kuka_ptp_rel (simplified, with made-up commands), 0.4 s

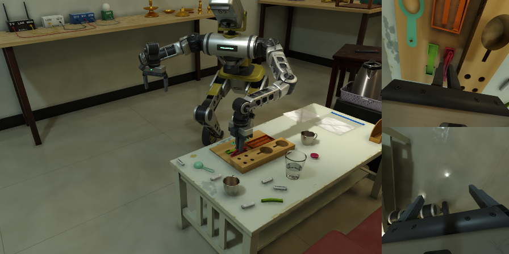R joints 58 57 -41 112 81 -116 46, 403 -290 208, 0 0 -100, 0 -100 0, 110. L joints 68 31 -74 65 71 -85 0, 551 224 40, 0 0 -100, 53 85 0, 10. Torso joints 20. Base. Camera 1695 554 780, -79 -39 -47, -43 90 -3

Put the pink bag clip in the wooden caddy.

L: PTP_REL {A1 -1.40, A2 -0.86, A3 -0.22, A4 -2.03, A5 -0.74, A6 1.87, A7 -0.96}
L: GRIP(7.3)
